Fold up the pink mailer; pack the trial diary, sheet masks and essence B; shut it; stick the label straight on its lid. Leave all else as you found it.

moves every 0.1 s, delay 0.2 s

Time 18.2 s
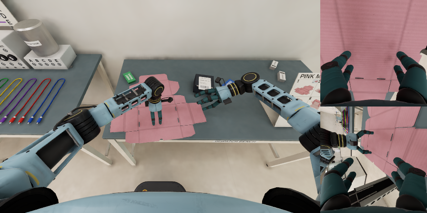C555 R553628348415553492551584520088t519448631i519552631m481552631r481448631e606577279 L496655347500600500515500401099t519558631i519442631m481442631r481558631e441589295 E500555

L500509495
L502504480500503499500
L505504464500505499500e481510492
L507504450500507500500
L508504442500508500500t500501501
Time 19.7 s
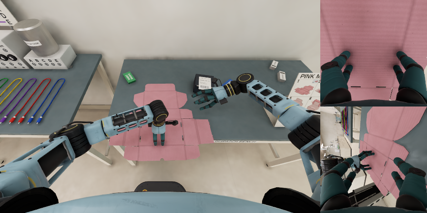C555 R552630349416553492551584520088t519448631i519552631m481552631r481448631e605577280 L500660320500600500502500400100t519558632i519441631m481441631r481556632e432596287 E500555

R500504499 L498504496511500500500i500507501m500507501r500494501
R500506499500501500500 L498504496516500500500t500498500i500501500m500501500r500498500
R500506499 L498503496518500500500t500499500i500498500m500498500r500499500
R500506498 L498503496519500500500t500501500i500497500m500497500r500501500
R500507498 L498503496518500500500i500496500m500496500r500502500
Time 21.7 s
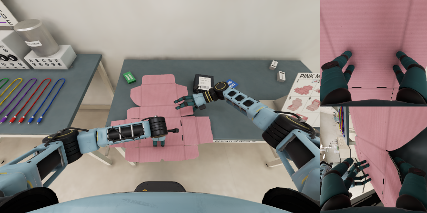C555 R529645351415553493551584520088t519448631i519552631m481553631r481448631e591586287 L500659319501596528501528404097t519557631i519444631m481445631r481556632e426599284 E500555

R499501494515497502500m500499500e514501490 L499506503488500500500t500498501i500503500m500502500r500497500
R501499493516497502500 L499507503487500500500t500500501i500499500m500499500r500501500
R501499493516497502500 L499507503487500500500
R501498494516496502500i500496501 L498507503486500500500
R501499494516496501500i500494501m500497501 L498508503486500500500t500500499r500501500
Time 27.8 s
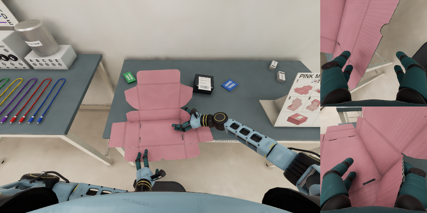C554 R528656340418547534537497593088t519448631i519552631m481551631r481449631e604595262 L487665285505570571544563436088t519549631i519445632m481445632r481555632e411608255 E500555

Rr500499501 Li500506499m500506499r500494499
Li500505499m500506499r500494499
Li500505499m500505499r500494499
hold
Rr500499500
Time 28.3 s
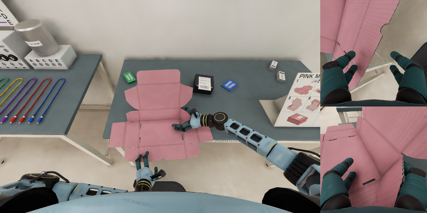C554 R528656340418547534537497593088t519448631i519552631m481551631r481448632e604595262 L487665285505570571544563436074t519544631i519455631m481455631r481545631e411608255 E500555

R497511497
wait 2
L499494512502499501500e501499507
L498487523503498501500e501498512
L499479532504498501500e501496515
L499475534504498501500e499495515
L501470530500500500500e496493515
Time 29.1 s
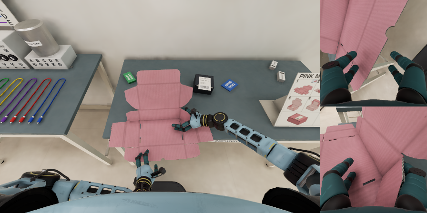C554 R528656340419547534537497593088t519448631i519552631m481551631r481448631e604595262 L487662290503568573544565438073t519544631i519455631m481456631r481545631e411608258 E500555

Rr500499501 L501468526494502498500e492490516
L501469526488504496500t500497500e486485518
L499473529483506494500t501491501
Rr500497501 L497479533481507493500t501486501
Rr500497501 L494484534480507493500t501483501
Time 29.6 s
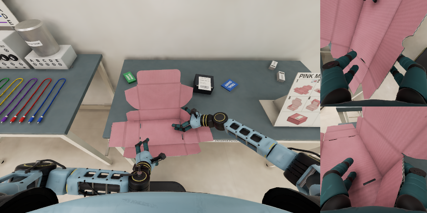C554 R528656341419547534537496593089t519448631i519553631m481551631r481449631e604596262 L488650301508576565543556429075t519547631i519455631m481456631r481544631e408603265 E500555

Rr500497500 L489489535479507492500t501484501
Ri500495501 L486493534480507492500t500486501
L486495526485505494500t500490500
L486497516492503495500t499497499
Rr500497500 L479501504499505493500t498504498
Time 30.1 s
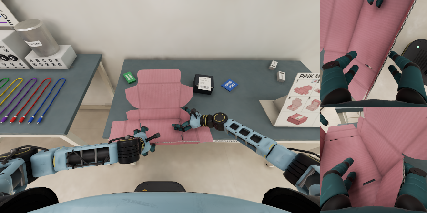C554 R528656341419547535538497593089t519448631i519553631m481551631r481448631e604596261 L485647311520588542539533414066t519538632i519455631m481456631r481544631e400594270 E500555

L469505496505509488500t498509497
L460508489508513485500t498511497
L455509486510514483500t499509498
Ri500494501 L449512486507515485500t501502500
L446515488503514487500t503493503
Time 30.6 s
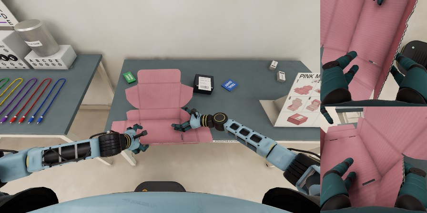C554 R528656341419547535538497593089t519448631i519553631m481551631r481448631e604596261 L475649310536582544533532411081t517552629i519455631m481456631r481544631e386583261 E500555

L447514498499511491500t504484505
Rr500497500 L454509511497508494500t504483504
L473498525497504497500t503481502
L494489534t500485500
L514485535t498490498e507504524
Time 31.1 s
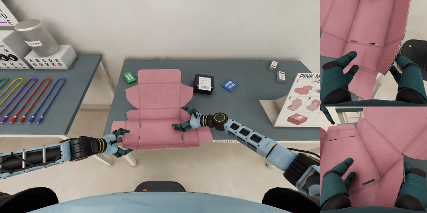C554 R528656341419547535538497593089t519448631i519553631m481551631r481448631e605596261 L458652311552577537524529407064t522536633i519455631m481456631r481544631e377567254 E500555

L527486531e511512527
L536490523t499498499
L534494515499500500500
L509496507494502498500
Ri500493501 L477496503488503495500
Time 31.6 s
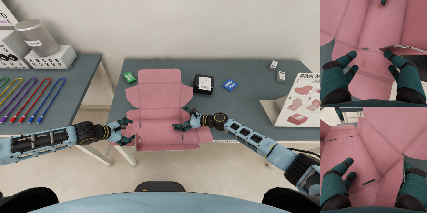C555 R528656340419547535538497593088t519448631i519552631m481551631r481448631e605596261 L468648320553577536523527407057t520529632i519455631m481456631r481544631e381571263 E500555

L454499506482505493500
L447501513480506491500
Rr500498500 L452506523480508491500
L460509533482508491500
L473514545487507492500
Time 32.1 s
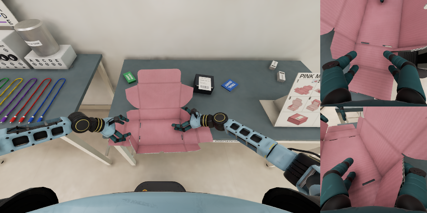C554 R528656341419547535538497593088t519448631i519552631m481551631r481448631e605596261 L454649323559579516519506402057t520529632i519455631m481456631r481544631e380566264 E500555

L484519554
L493517546
L497511530
Ri500494500
hold
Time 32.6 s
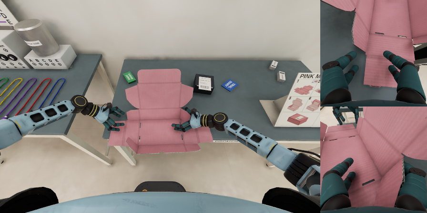C555 R528656340419547535538497593088t519448631i519552631m481551631r481447631e605596261 L447654339565576502512493401057t520529632i519455631m481456631r481544631e389575275 E500555

hold
Ri500494501 L500501500
Rr500498500 L502501500
L514500501500501500500
L530499501500502500500
L535494492499502500500e504497507
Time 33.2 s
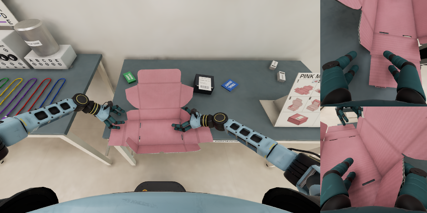C555 R528656340419547535538497593088t519448631i519552631m481551631r481448631e605596261 L448655341565576503512493401057t520529632i519455631m481456631r481544631e390575276 E500555

L529488479498502500500
Rr500499501 L523483469496502499500
Ri500494502 L520481465494503498500
L525483469491504496500
L531485476490505495500i500503501
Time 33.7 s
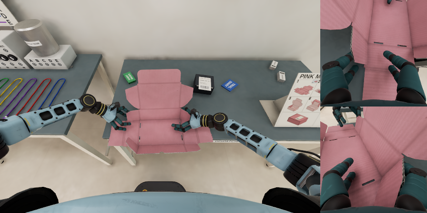C555 R528656340419547535538497593087t519448631i519552631m481551631r481447631e604596261 L458652335565576500510491401058t520529632i519455631m481456631r481544631e389573276 E500555

L535489484490506495500i500504501
Ri500494501r500499501 L535492492492505496500i500506501
L511493494497503498500
L479493493503500501500i500506500
L452493489509497504500i500503499e472479469
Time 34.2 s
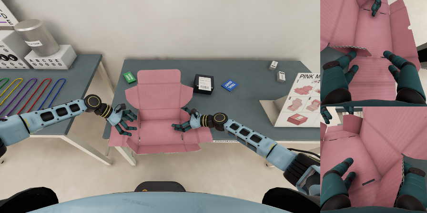C555 R528656340419547535538497593088t519448631i519552632m481551631r481447631e604596261 L469647327568572487503479402056t520529632i519457632m481456631r481544631e391574279 E500555

L439495484513495506500i500499499e466472458
Rr500500501 L446500476516493508500i500496499
L459506469518492510500
L471511463519491511500i500497500
L479512461520490510500
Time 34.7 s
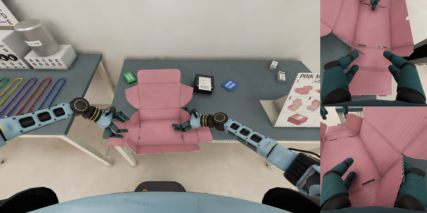C555 R528656340419547534537497593088t519448631i519552631m481551631r481448631e605596261 L452645322564577501510493401054t520529632i519458631m481456631r481544631e380564264 E500555

L484512463519491509500
Ri500495501 L488511466518491508500
Ri500495500 L492511469516493507500
L496511473514494506500
L501512476512495505500
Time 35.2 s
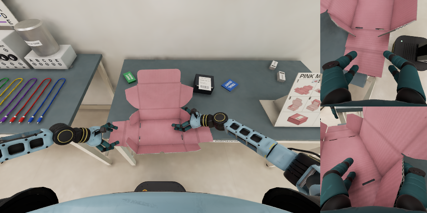C554 R528656341419547534537497593088t519448631i519552631m481551631r481448631e605596261 L443650309551581529521521405056t520529632i519456631m481456631r481544631e375557250 E500555

L503513478511495505500
L505515479512494505500
L506519477515492506500
L509524473518491506500
L511528470521489506500
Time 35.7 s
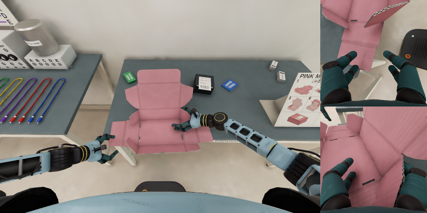C554 R528656340419547534537497593088t519448631i519552631m481551631r481448631e605596261 L443656300542579545526537411056t520529632i519456631m481456631r481544631e375559247 E500555

L512533472521490506500
Rr500499500 L510543483516492504500
L507548499
L504532517504498500500
Rr500499500 L502507529501499498500
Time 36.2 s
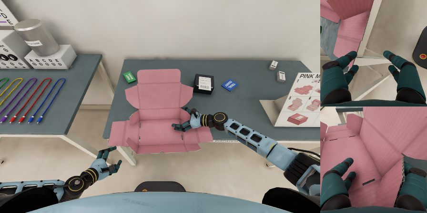C554 R528656341419547534537497593088t519448631i519552631m481551631r481448631e605596262 L446671291529568568533560427056t520529632i519456631m481456631r481544631e380576248 E500555

Ri500495501 L505480526499499495500
L511464518499497493500e492481504
L521459509497494491500i500498500
L529461506496489491500i500494500
L536467505495484493500i500491500
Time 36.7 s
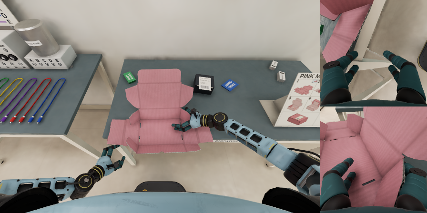C554 R528656341419547535538497593089t519448631i519553631m481551631r481448631e605596261 L448668299530566569537558428053t520529632i519459631m481456631r481544631e380576250 E500555

Ri500493502 L537474504494482495500i500490500
L529483503495486498500i500490500
Ri500492502
Li500497500
Ri500491502 Li500503500
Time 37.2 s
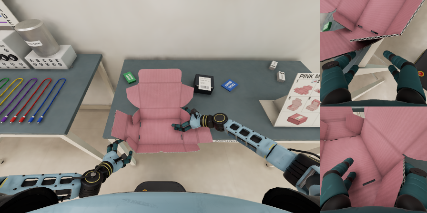C554 R528656341419546535538497592090t519448631i519554631m481551631r481449631e604596261 L459657300522568570555551434061t520529632i519451631m481456631r481544631e383581253 E500555

Li500505500
Ri500490502
Rt500506500i500496501m500494500r500507501 L502500501499499500500
R498511495t500511499i500499500m500489499r500513500 L507499503497494502500i500503500
Rt500511500i500499500m500489500 L513498504495487504500i500503500
R498511495t500511500i500498501m500489500r500513501 L518498506493482506500
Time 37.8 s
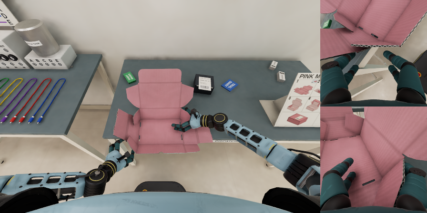C554 R528656341419546535538497592088t519451631i519554631m481549631r481449631e605596261 L460657300520568570557550435060t520529632i519453631m481456631r481544631e384582253 E500555

R499511496t500512500i500496501m500488500r500514501 L521497506492480508500i500503500e534538520
R499511495t500512500i500496502m500501500r500514501 L521496505491480509500
Rt500512500m500501500 L521491505491482510500
R498511495t500505500i500496502r500514501 L520483507493487511500t500502500
R498511495t500505500i500495502m500500499r500514501 L516475511496493512500
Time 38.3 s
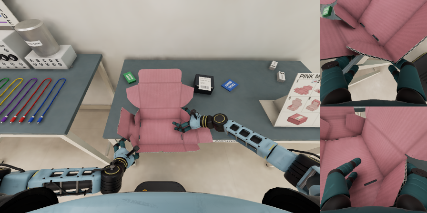C554 R528656340419546535538497592075t519469631i519561630m481542631r481453630e605596261 L466656301499575566567550445057t519528632i519455631m481456631r481544631e395595259 E500555

R498511495t500504500i500495502m500501500 L508471518500503509500t501499500i500501500
R498511495i500495502 L501472522504510506500t501497500i499500500
R498511495r500513500 L497479519504510502500i499500500
R498512495i500494502m500499500 L497488513
Rm500499500r500512500 L498494508502503500500
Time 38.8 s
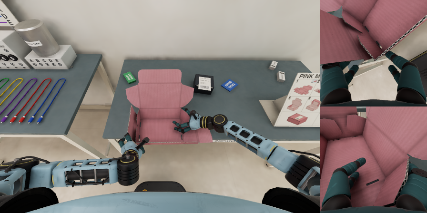C554 R527656338419546535538497592073t519477631i519565629m481547631r481458631e605596260 L469648306488575565562557446062t519534632i519456631m481456631r481544631e400597264 E500555

Ri500493503m500499500r500513500
Rm500499500
hold
Rr500512501
Ri500492504
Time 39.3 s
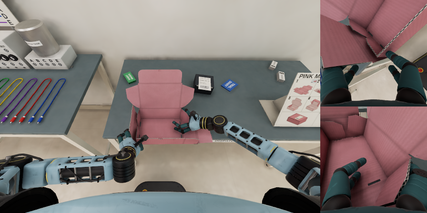C554 R527656338418546535538497592076t519477631i519570628m481550631r481461631e605596260 L469645308491574567559558444062t519534632i519456631m481456631r481544631e398596265 E500555

Rm500498501
Rt500503499i500487505m500494501r500504500
R499512499t500507498i500481506m500487501r500510499
Rt500510496i500474506m500481500r500517497
Rt500510497i500471506m500478500r500522497
hold
Ri500477504m500481499
hold
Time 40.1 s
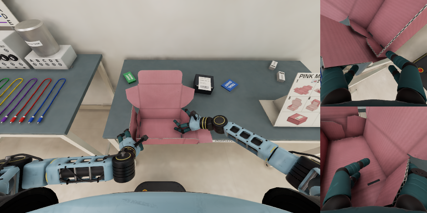C554 R527656338419546536538496592049t519488628i519554632m481544631r481460631e605596260 L469645308491574567559558444062t519534632i519456631m481456631r481544631e398596265 E500555

Rm500483499 Li500501500
Ri500492501 Li500502500
hold
Li500502500
hold
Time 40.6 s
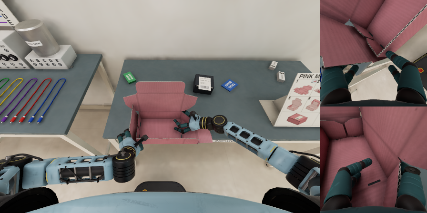C554 R527656338419546535537496593038t519490627i519544634m481543631r481461631e605596260 L469645308491574567559558444061t519534632i519457631m481456631r481544631e399596265 E500555

hold
hold
hold
hold
hold
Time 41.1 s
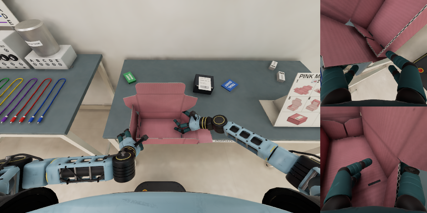C554 R527656338419546535537496593037t519490627i519542634m481543631r481461631e605596260 L469645308491574567559558444060t519534632i519458631m481456631r481544631e399596265 E500555

hold
Rt500501500i500493501m500482499r500522497
Rt500501499i500492500m500481498r500524496
Rt500502499i500492500
Rt500501499
Rm500481499
hold
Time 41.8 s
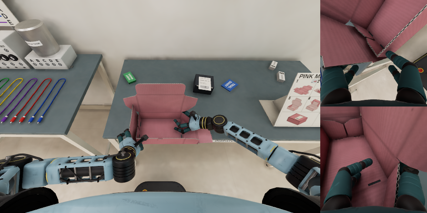C554 R527656338419546535537496593033t519491627i519540634m481542631r481461630e605596260 L469645308491574567559558444060t519534632i519458631m481456631r481544631e399596265 E500555

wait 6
L501501505502506495500
L502501507504512491500
L503501508506517487500
L503501509507519485500
L504500509507520483500e470467489
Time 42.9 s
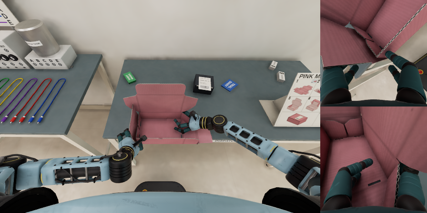C554 R527656338419546535537496593032t519491626i519540634m481542631r481462630e605596260 L469646309502572569558556440059t519533632i519458631m481456631r481544631e394592263 E500555

L504500510508521483500
L504500510508521483500
L505501510507521484500
L508502509505521484500
L512503509503521487500
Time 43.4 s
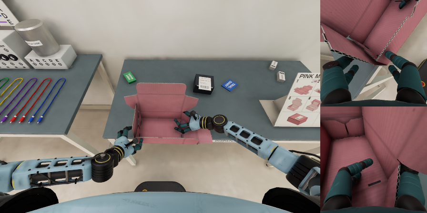C554 R527656338419547535537496593032t519491626i519540634m481542631r481462630e606596260 L472646312538560570552549430058t519532632i519458631m481456631r481544631e384581258 E500555

L515503509498518495500
L516503508493515504500t500498500i500502500
L513503508490512513500i500504500
L509503507488510519500t500499500
L506503507488509523500i500503501
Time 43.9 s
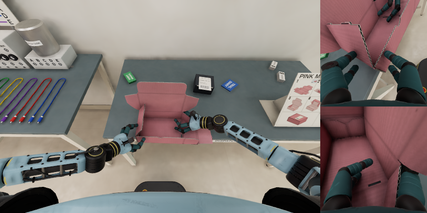C554 R527656338419547535537495593033t519491626i519540634m481542631r481463630e606596261 L476646314552563558537545419058t519530632i519456630m481456631r481544631e383577261 E500555

L503504506487509525500e514490540
L502505506487508525500e517491541
L500504506486507525500
L500504506485506525500
L499504505484505525500
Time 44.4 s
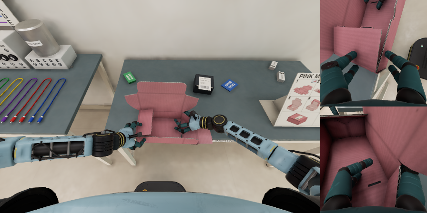C554 R527656338419547535537495593033t519491626i519540634m481542631r481463630e605596261 L476647315537581545518542411060t520532632i519456630m481456631r481544631e387574274 E500555

L499504505484504525500
L498505506483503524500
L498509507481503522500i500503501
L498514508478503518500m500500501
L497520508473502513500
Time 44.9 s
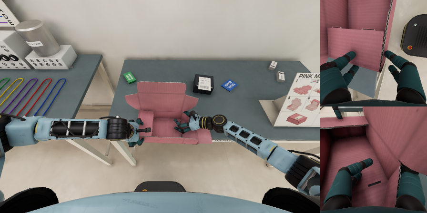C554 R527656339419546535537495593033t519491626i519541634m481542631r481463630e605596261 L475646317511595530502530405061t520531632i519453628m481456631r481544631e397572288 E500555

L497525509471502508500
R500503505499500500500r500521497 L500503505500500500500
L500503504503500499500i500502504m500500499
L500504503
Rt500507499i500489497m500478495r500515496
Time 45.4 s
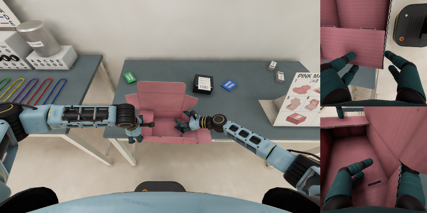C554 R527656339418546534537496593030t519491626i519538634m481538632r481477629e604596262 L475645317505597523499523403060t520531632i519455626m481456632r481544631e400571291 E500555

Rt500508499i500490497m500480496r500512497
Rt500493505i500505498m500494500r500493504
Rt500481505i500493498m500493501 Li500503501
R498501497i500494499m500494501 Li500503501m500501501
Rr500493502 Li500504501m500502501
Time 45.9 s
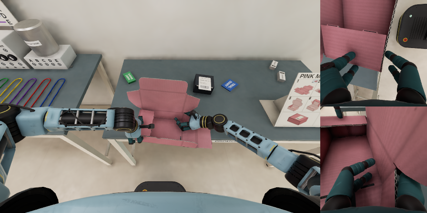C555 R527656338419547535537495593029t519484630i519530632m481527631r481482630e605596260 L475645316505597523499523403062t519531632i519453627m481455631r481544631e400571290 E500555

Rm500493500r500494502
Ri500496499m500493499r500494501
Ri500495499m500493499r500493501
R498504497r500493501
R498507497i500494499m500493498
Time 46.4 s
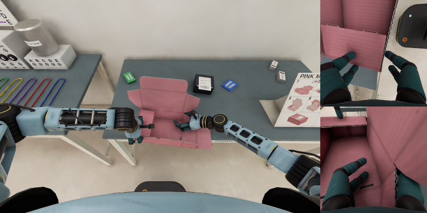C555 R527656338419546535537495593032t519477631i519526631m481524632r481479630e605596259 L475645316505597523500523403062t519531632i519453627m481455631r481544631e400571289 E500555

R498509497r500494501 L499505499498502500500
R498511497i500494499r500493502 L498506500497504500500
L497508500497506500500
R498512497i500494499m500493498 L496509501497508500500
Ri500494499 L496510501497508501500m500501500
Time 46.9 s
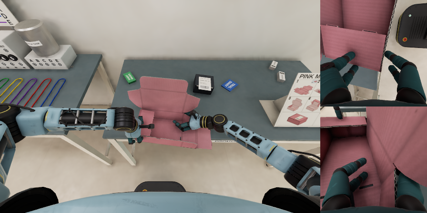C554 R527656339418546535538496593031t519477631i519524631m481524632r481478630e604596260 L475645317506597522497523403062t519531632i519453627m481455631r481544631e400571290 E500555

Rr500492503 L496511501496508501500m500502499
Ri500494499 L497511501496506501500
Rr500491503 Lm500503500
Ri500493499 Li500504501
Rr500490503 L499510501m500503501
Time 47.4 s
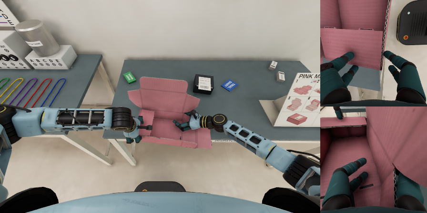C554 R527656340418546535538496593031t519477631i519524631m481524631r481479630e604597261 L474645318508597523489524403062t519530632i519451626m481455630r481544631e398570290 E500555

hold
Ri500493498
Rm500492497r500489503
L499507500496501499500
Rm500492498r500489504 L498505498497501497500
Rm500492498r500488504 L498503496498501495500
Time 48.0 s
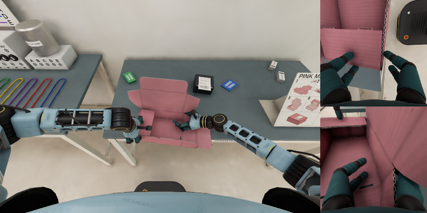C554 R527656340418546535538496593030t519477631i519523631m481523631r481478630e604597261 L474646318509597523489524404063t519530632i519451625m481456631r481544631e398570289 E500555

L497500495499501493500
Lm500501500
hold
L500502498498500499500m500502500
R497512496r500488503 L500504500497500501500i500505501
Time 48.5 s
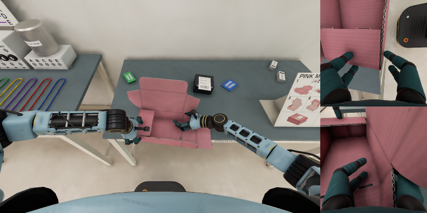C554 R527656339418546534537497593029t519477631i519522631m481523631r481478631e604596261 L473645316515596523489525404065t519530632i519449626m481455631r481544631e394570285 E500555

Rm500493498 L501506501496500503500t500498500i500504501
Ri500495498 L501507502495501504500
L501508502495501507500
Rr500487503 L500509502496501509500
L500508502497501509500
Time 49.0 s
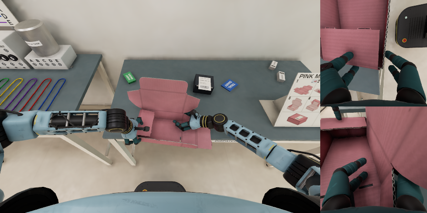C554 R527656340418546534537497593029t519477631i519523631m481523631r481478631e604596261 L473646316513597520489522403064t519530632i519450626m481456631r481544631e396570287 E500555

hold
Li500502501m500498500
Rr500486503 Lm500497500
Rr500486504
Rm500494499 Li500503501m500497500
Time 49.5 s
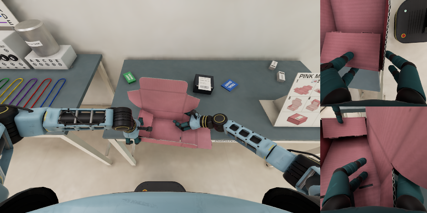C554 R527656340418546534537497593029t519477631i519523631m481523631r481478631e604596261 L473647316506598519486519403064t519530632i519450626m481456631r481544631e399571290 E500555

Ri500495499
Rr500485504 L499507501494500502500
Rm500493498 L499511501488500505500
Rr500484503 L499515502483500506500
L498517503480500506500
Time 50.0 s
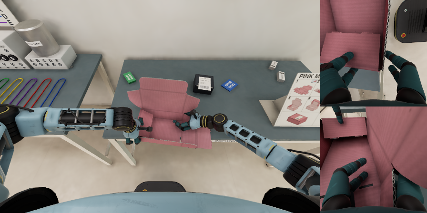C554 R527656340418546534537497593030t519477631i519523631m481523631r481478631e604596261 L473648317505598517486518403064t519530632i519450626m481455631r481544631e400571291 E500555

L498514502483500504500m500503500
Rr500484503 Li500502501m500504500
Rr500484503
Rm500494498r500484503 L499502500i500500501m500502500
hold
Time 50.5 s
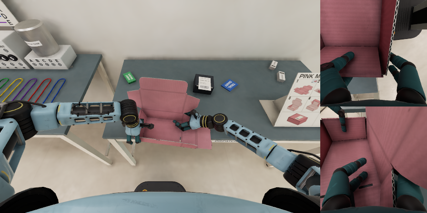C554 R527656339418546534537497593029t519477631i519522631m481522631r481478631e604596261 L473652316499600498486498401062t519529632i519451627m481456631r481544631e405572293 E500555

Li500501500
Ri500496499
Rr500483503 L499502500
Rm500495498 L499503499t500501500i500499500m500499500r500501500
L499504499500500499500t500503500i500497500m500497500r500503500
L499506499499500498500t500505500i500494500m500494500r500505500e500499500
L500507499499500497500t500521499i500487501m500485500r500514500
